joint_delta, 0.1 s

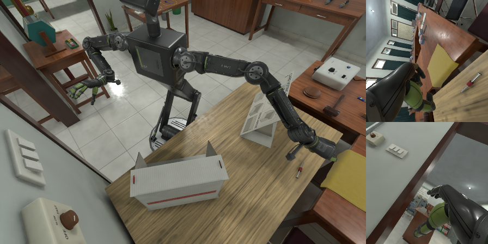R joints 20 77 -60 144 -55 -66 107, 423 -233 296, 88 7 -47, 47 2 88, 96, tips 15 -12 123, 21 104 125, 4 106 125, -13 107 122, -28 105 102. L joints 26 99 -76 48 66 -43 51, 77 923 200, -53 23 -82, -22 -97 -14, 27, tips 16 -18 107, 16 -76 108, 6 -44 74, -10 -40 66, -21 -39 59. Torso joints 447. Base. Camera 680 586 939, -49 -33 -80, -51 86 -5

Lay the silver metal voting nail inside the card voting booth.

R499501500500499500501500t500500500i500502499m500500500r501499500 L506457496397545529423501t500500500i500500500m500500500r500500500l500500500 B500500500
